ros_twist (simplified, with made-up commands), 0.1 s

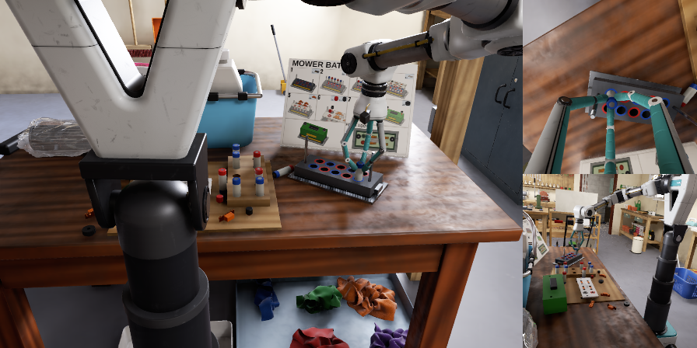R 555 -394 83, 3 2 -100, 78 63 4, 14, tips 0 -10 199, 13 9 199, -13 9 199. Base. Camera -447 -154 596, 88 2 -47, 3 -100 0

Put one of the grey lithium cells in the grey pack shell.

twist: {linear: {x: 0.001, y: -0.001, z: -0.016}, angular: {x: 0.00, y: 0.00, z: 0.00}}
gripper: {position: 0.012}
thumb: {thumb_x: 0.000, thumb_y: 0.000, thumb_z: 0.000}
index: {index_x: 0.000, index_y: 0.000, index_z: 0.000}
middle: {middle_x: 0.000, middle_y: 0.000, middle_z: 0.000}
cmd_vel: {linear: {x: 0.000, y: 0.000}, angular: {z: 0.00}}
